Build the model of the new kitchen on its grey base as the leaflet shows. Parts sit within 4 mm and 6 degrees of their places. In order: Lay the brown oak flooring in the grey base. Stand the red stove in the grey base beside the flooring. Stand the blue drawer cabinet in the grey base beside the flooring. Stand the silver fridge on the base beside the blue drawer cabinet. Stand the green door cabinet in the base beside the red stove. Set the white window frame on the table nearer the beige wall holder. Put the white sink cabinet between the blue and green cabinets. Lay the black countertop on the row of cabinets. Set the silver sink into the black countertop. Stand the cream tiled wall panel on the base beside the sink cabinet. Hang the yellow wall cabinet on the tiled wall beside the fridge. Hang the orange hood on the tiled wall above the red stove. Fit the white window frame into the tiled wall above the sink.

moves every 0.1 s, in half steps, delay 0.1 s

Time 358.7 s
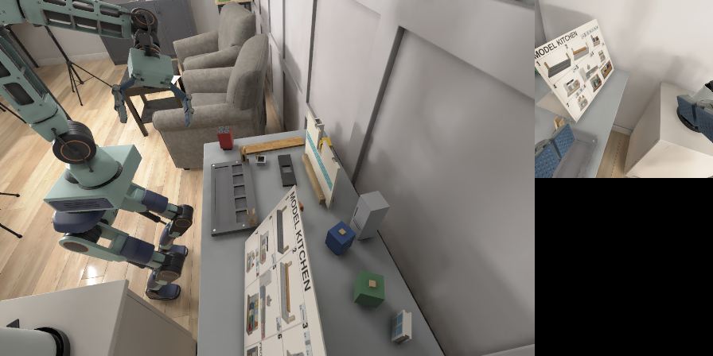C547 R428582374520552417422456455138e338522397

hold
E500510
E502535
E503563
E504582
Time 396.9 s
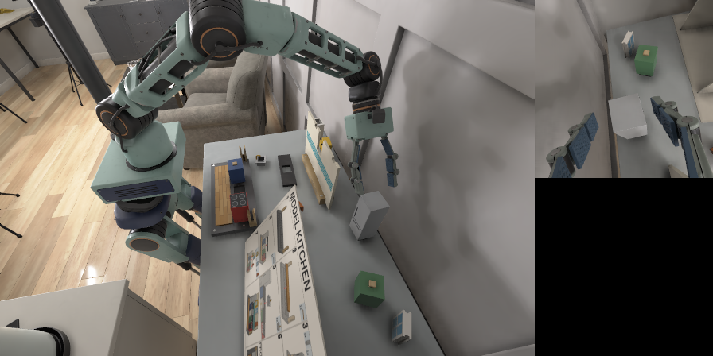C547 R562620351515578439403500477080e476529367

R502520492e506514490
R504538486
R504550480
R504554480
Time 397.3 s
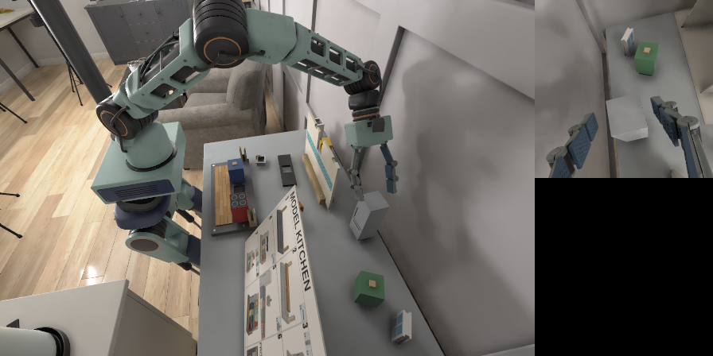C547 R563624349515578439403500477080e478532366

R504550484
R504534490
R500520494
R500508498
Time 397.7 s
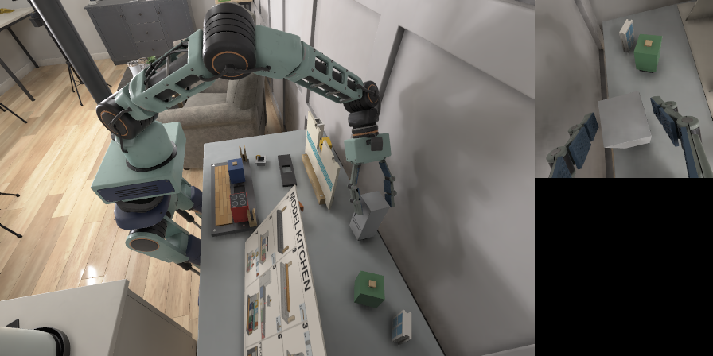C547 R564635345514578439403500477080e480537365

hold
hold
R500500500500500500460
R500500500500500500460
R500500500500500500460
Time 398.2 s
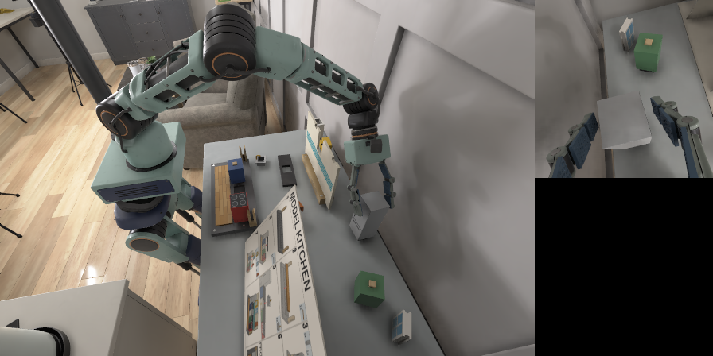C547 R564635345515578439403500477078e481537365

R500500500500500500460
R500500500500500500460
R500500500500500500490
R500500500500500500490
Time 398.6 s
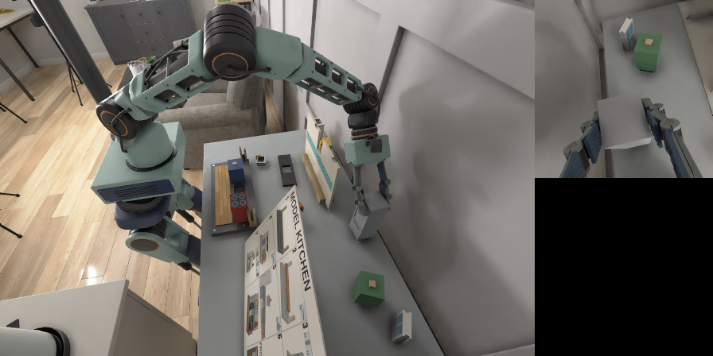C547 R564636345515578439403500477053e481537365

R500500500500500500490
R500492500
R500476500
R500448500
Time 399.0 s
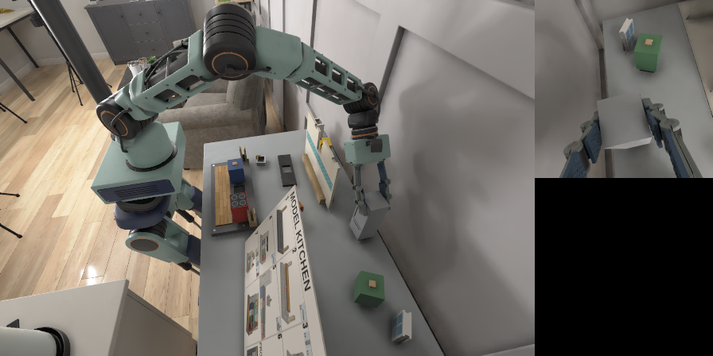C547 R564635345515578439403500477053e480537365

R498418500e476464496
R480404504e466450496
R452408510500502500500e450434500
R426426522e440426504
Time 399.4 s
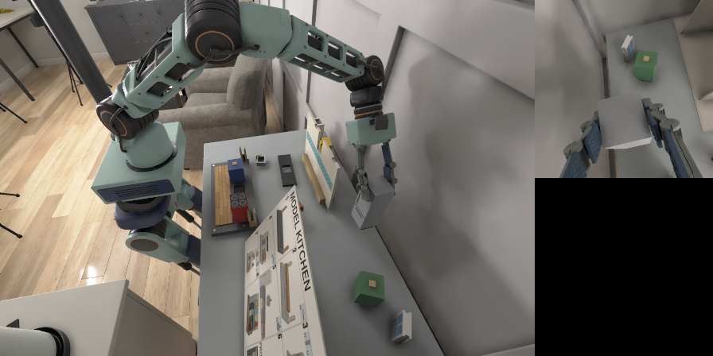C547 R562620345515578439403500477053e475529364

R410446530498502500500e436430508
R402462536
R400474542500504502500
R400480548
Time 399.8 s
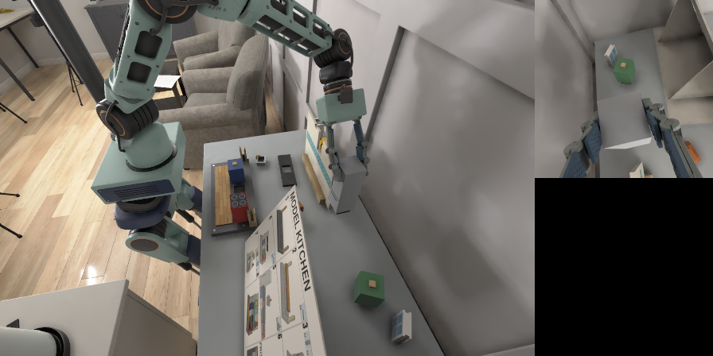C547 R541606353515577438403501477053e460513366

R400484552500504502500
R402488554500504502500
R404490558
R406492560
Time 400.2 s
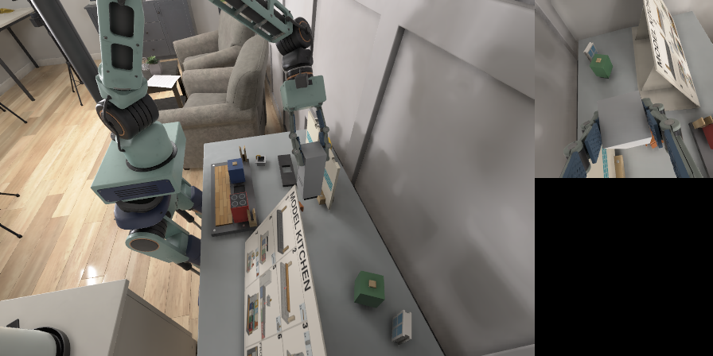C547 R520603364514577438402501479053e446502373

R408494562500504502500e452476530
R408498566
R412500566
R412500570500504502500
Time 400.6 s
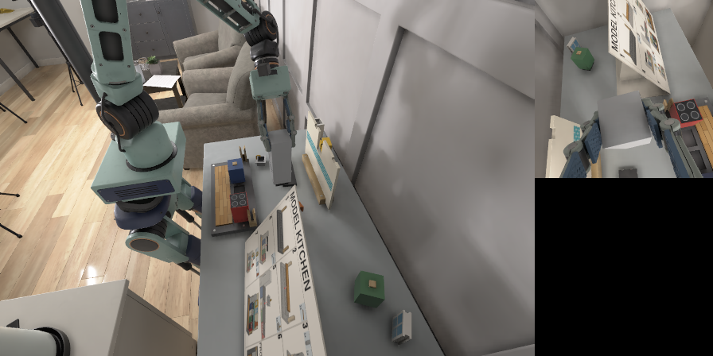C547 R500602378513577438402501480053e434496380

R414500574
R416502576
R418506578502504502500
R422508580
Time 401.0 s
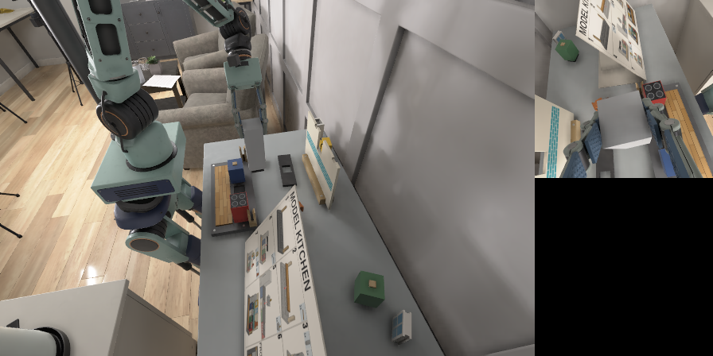C547 R481602394512577438402500482053e425493388

R426510584
R430516584e552514516
R438522582
R452526568502504502500
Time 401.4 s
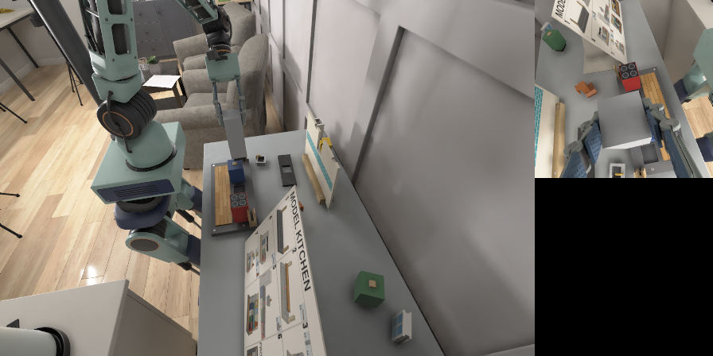C547 R465605412511578438402501483053e430494392

R470528544
R486522522
R496510508
R500500502500500500500
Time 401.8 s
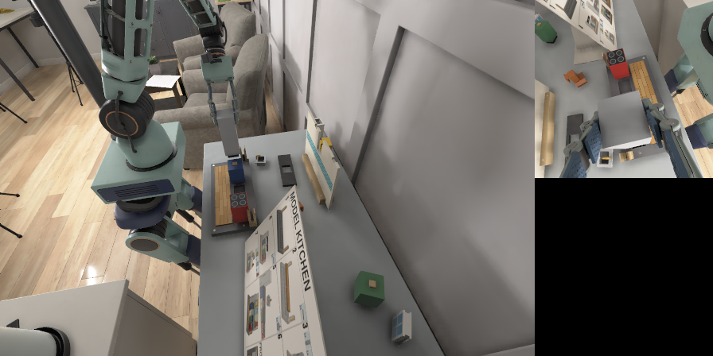C547 R460610420510578438401500484053e441499397

hold
hold
R502504502
R502510502
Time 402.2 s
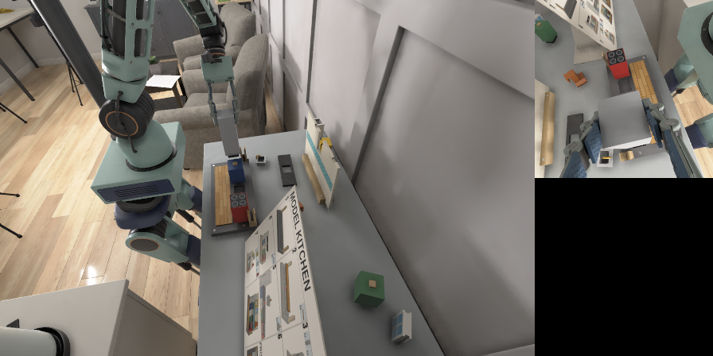C547 R460610420510578438401500484053e442499397

R502516502
R500522502502500500500
R500524500
R500526500
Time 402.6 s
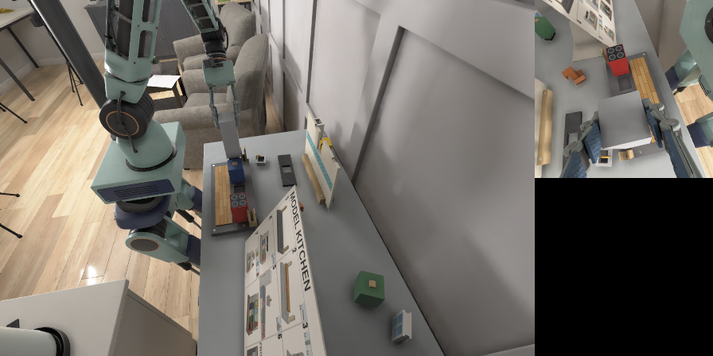C547 R460614420510578438401500484053e445501398

R500538500
R500564500
R500578498e556542520
R502580494
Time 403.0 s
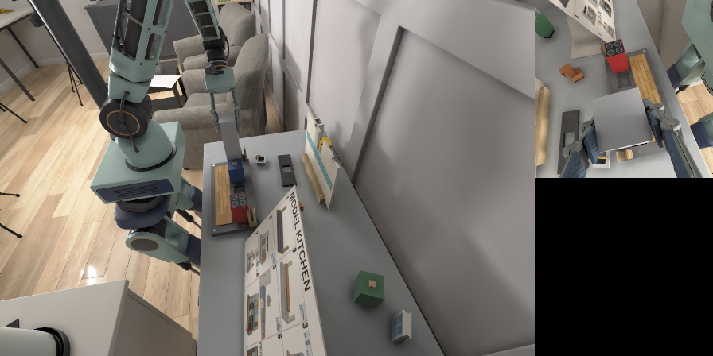C547 R460621421511577437401501484053e451504402

R502570492
R502554490
R502536490
hold
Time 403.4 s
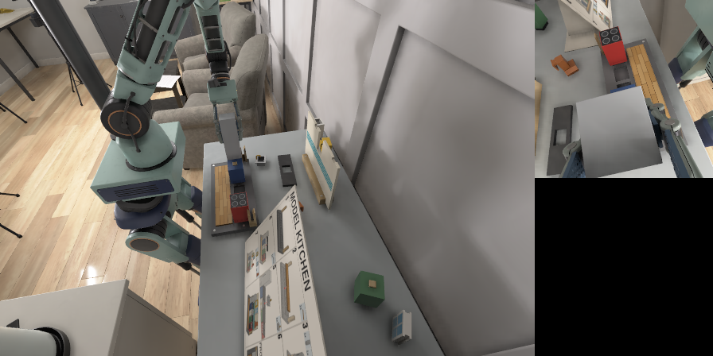C547 R460630422511577437401501484053e459511406

hold
hold
R502502494
R500488498504500502500
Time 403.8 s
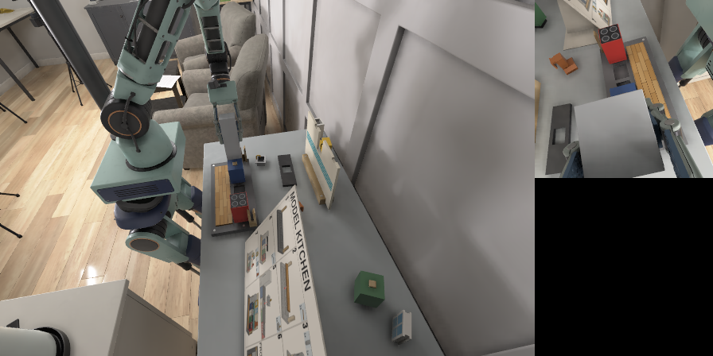C547 R460631422510578438401501484053e459511406

R500480498508500502500
R500478496512502502500
R502484494514500502500
R502488492516500504500
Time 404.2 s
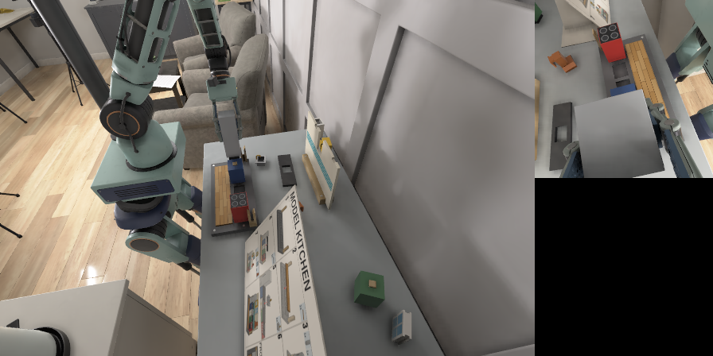C547 R460627421509582444401500484053e454506401

R500494490516500504500
R500500490516500502500
R502504494512500500500
R502504496506500500500
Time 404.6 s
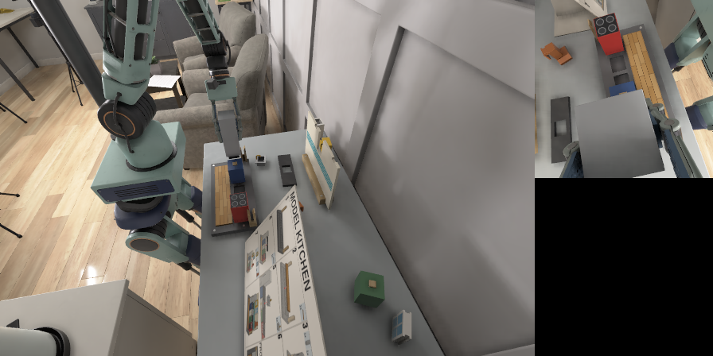C547 R460627419507589454401500484053e445500392

hold
R500500500502500502500
hold
hold
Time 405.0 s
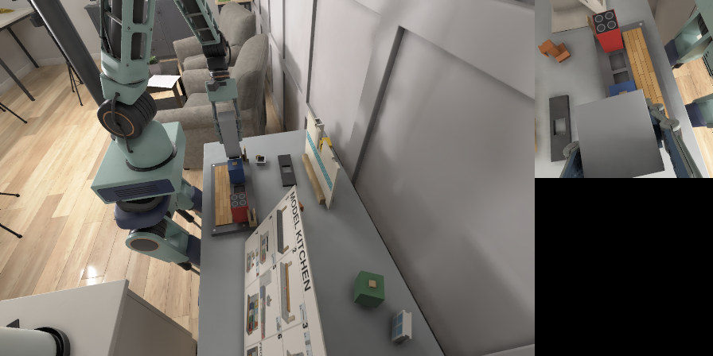C547 R461627418507590456401499484053e444499391

hold
hold
hold
R498500500
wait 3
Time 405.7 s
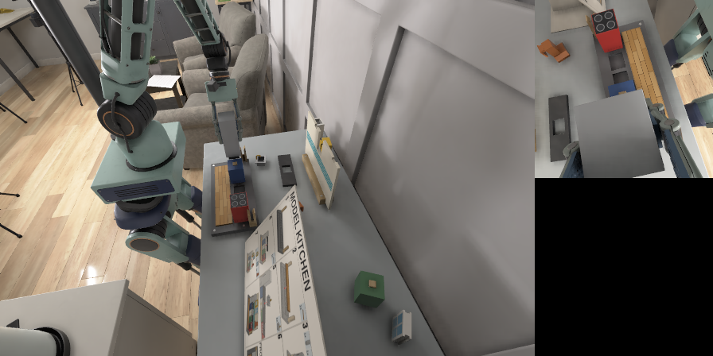C547 R460627418507590456401499484053e444499391

R500500500500500498500
R502502500
R502506498
R500508500
R500508500
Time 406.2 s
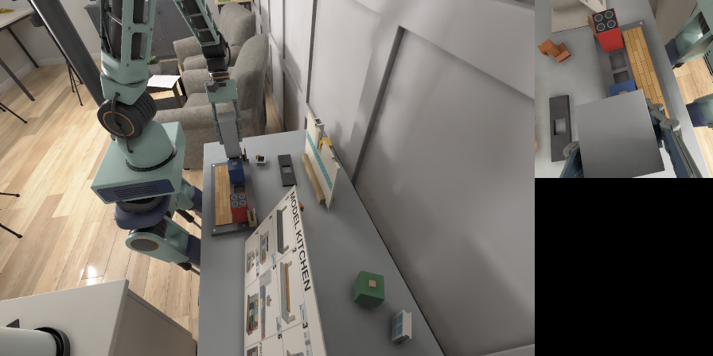C547 R461628418507590456401500484053e444500391

R500510500
R500512500
R500510500
R500506500
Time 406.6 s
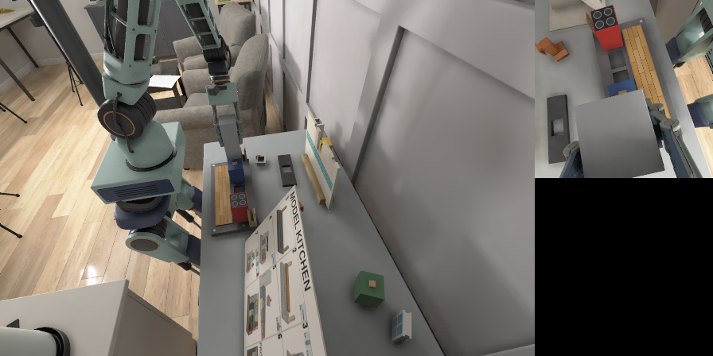C547 R461631418507590456401500484053e447501392

hold
hold
hold
R500512502
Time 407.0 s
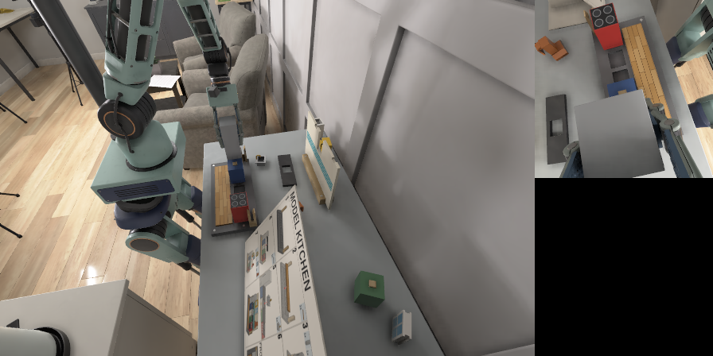C547 R461631418507590456401500484053e448502392

R500528502
R500542502e546530514
R498548500
R500542500
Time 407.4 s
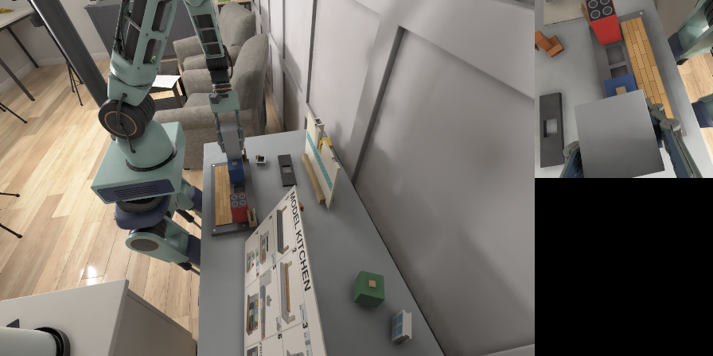C547 R461639418507589456401500484053e454506395

R500532502
R500522502
R500514500
R500512500
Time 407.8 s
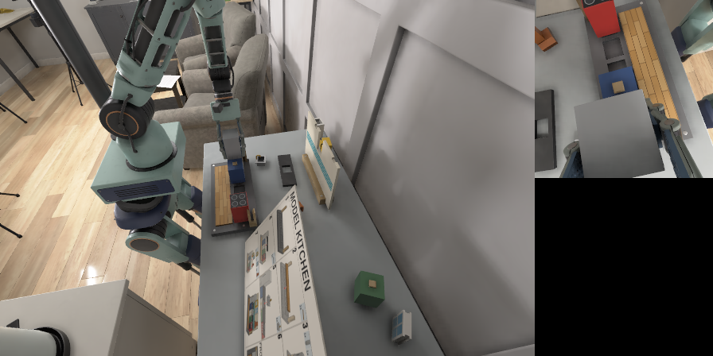C547 R461646418507589456401500484053e461511398

R500510500
hold
hold
R500504500502500500513
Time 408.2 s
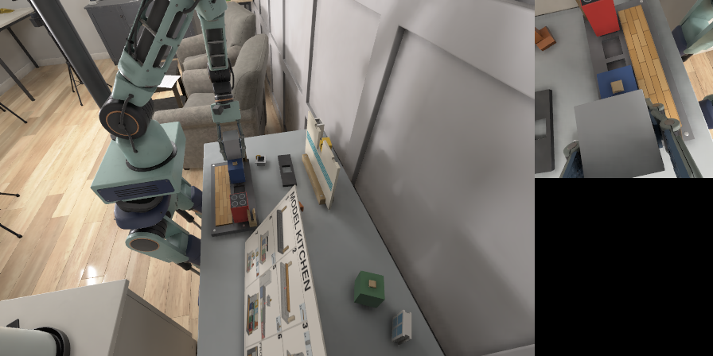C547 R461647418508589456401500484053e462512399

hold
hold
hold
R500496500
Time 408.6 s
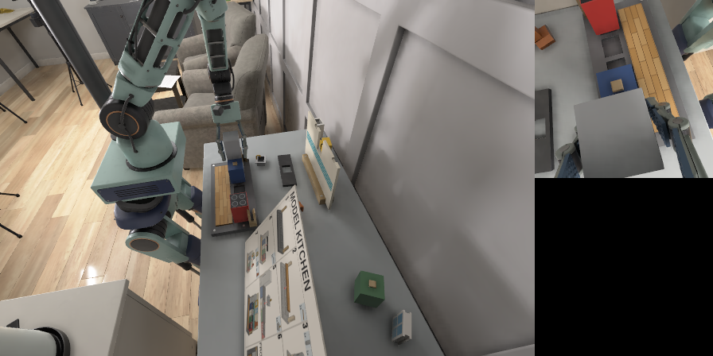C547 R461648418508590456401501484066e462512399

R500484504
R498466508
R498438514
R498414518e438454470
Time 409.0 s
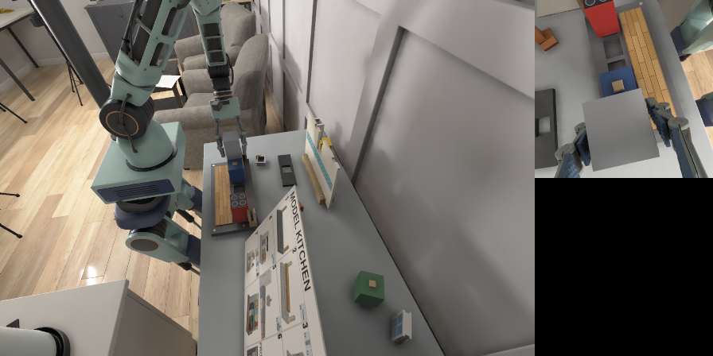C547 R460642419508590457401501484066e459510398

R504404516e428454466
R518408506
R544426482498504502500
R568450458496506500500
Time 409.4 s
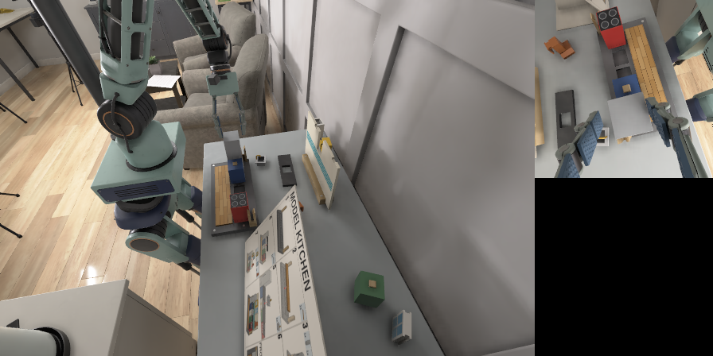C547 R463622422508590457401501484066e443499391

R582468442494508500500
R582478434494508500500
R578484432494508500500
R578488428494508498500e518510470
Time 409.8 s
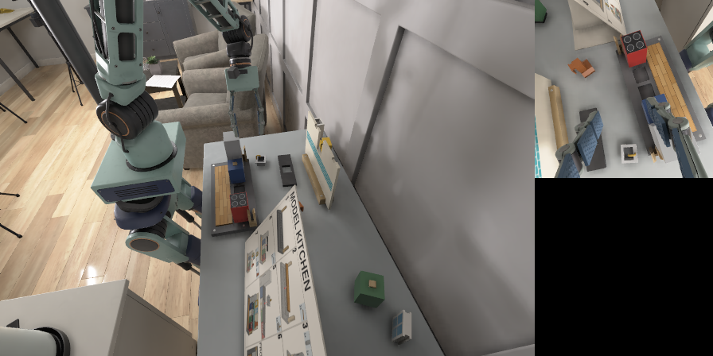C547 R480615409504589454400499491066e439498385

R576492428496508498500e522512468
R574494426496508498514e524514470
R574494424494508498500
R572496422494506498500
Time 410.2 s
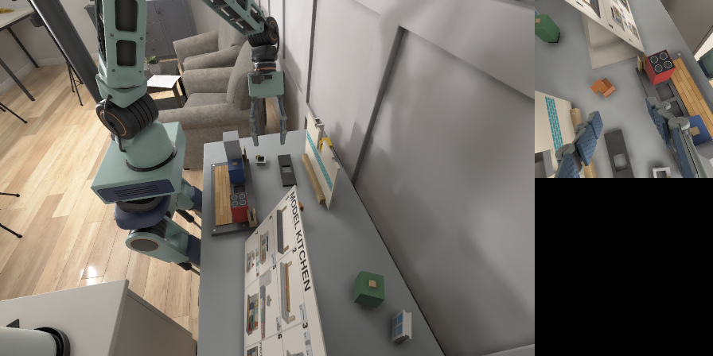C547 R497613392501587451400499497070e444500378

R570498422494506498500
R570500420494508498500
R568502420496508498500
R566502418496508498500e534528466
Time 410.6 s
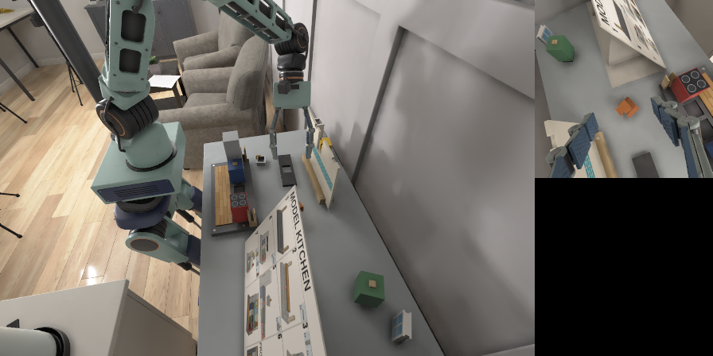C547 R512613375498585448400499503080e451505372

R564504418494508498500e536532466
R564506418494508498500e534534472
R562508416496506500500e534536474
R560510414496506500500e534538474
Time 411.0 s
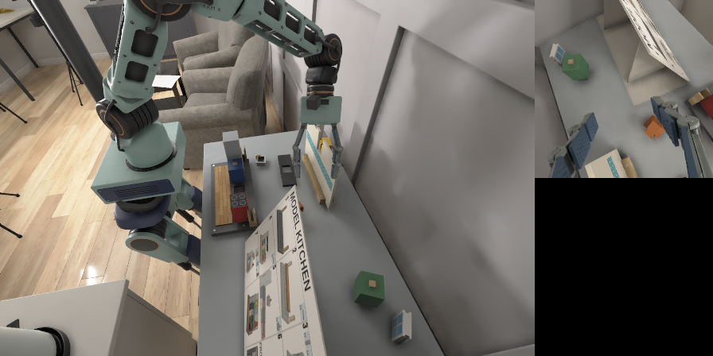C547 R526614356494583445401500510080e459512365

R558512414494508498500e534542474
R558514414494508498500
R556518412494506500500
R552520412496506500500
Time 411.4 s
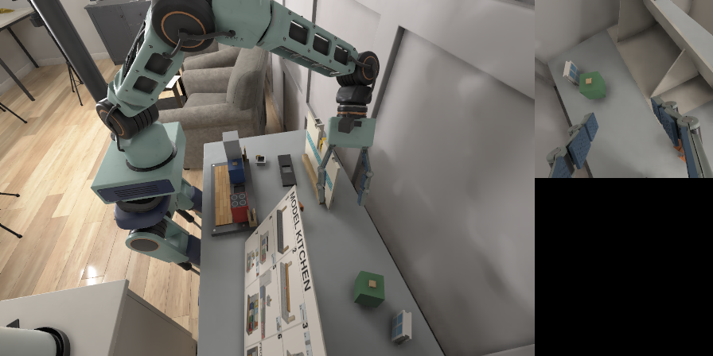C547 R539616336490582443401499517080e467522359

R550526412496508498500
R548532412494508498500
R544542416494506498500e538572480
R540552420494506498500e536580480
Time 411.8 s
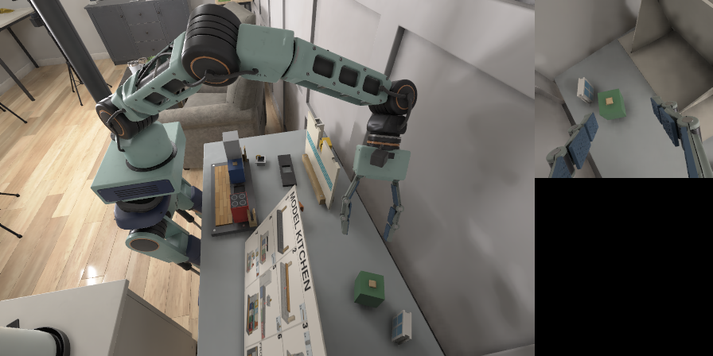C547 R549622317485580441403499523080e475535355

R530564430496506500500
R522570450496504500500
R512560474496502498500
R506540492
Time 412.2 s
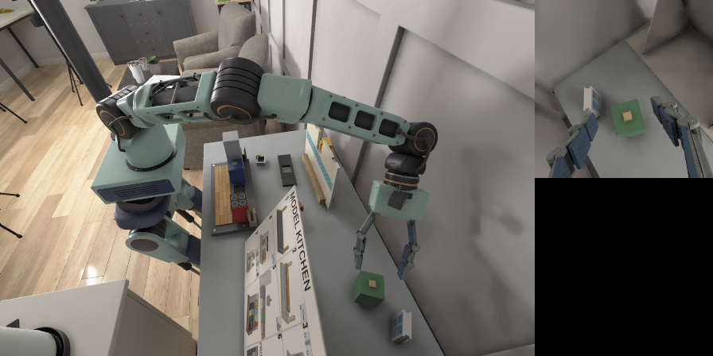C547 R555636303482578440404499528080e483553352

R504518502
hold
hold
hold
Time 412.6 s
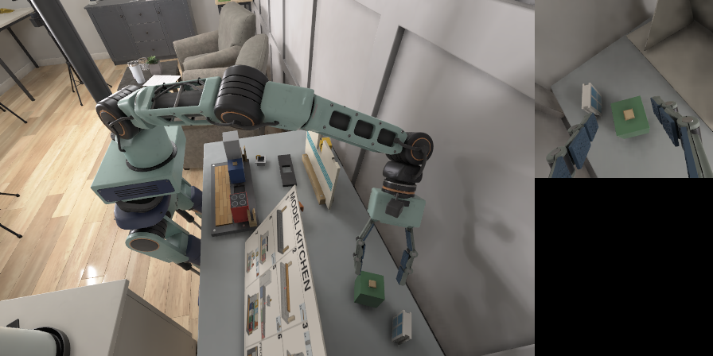C547 R555640303483578439404500527080e484557352

R494514496
R490532490
R490554482
R492566478
